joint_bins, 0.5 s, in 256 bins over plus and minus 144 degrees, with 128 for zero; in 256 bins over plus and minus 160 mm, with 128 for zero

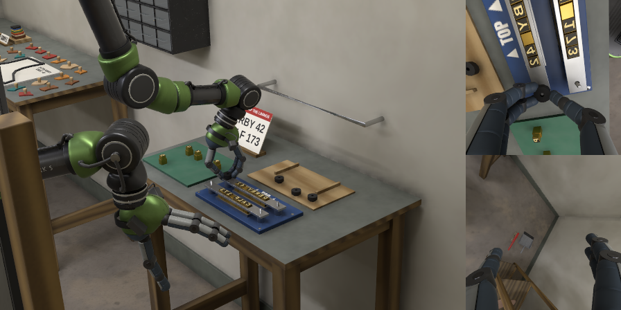R joints 2 -31 134 0 -102 0, 360 -229 230, 67 -2 -74, 74 -2 67, 126, tips 0 -75 146, 12 74 147, -12 74 147. L joints 43 10 69 -14 -112 -22, 344 499 46, 6 4 -100, -92 -37 -7, 15, tips 0 16 144, 12 -16 146, -12 -14 146. Torso joints 825. Base. Camera 548 -1251 888, -10 91 -41, 100 9 -4

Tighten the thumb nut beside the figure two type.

128 128 128 128 128 128 255 128 128 128 128 128 128 128 128 128 126 128 128 119 132 113 1 128 128 128 128 128 128 128 128 128 128 128 128 128
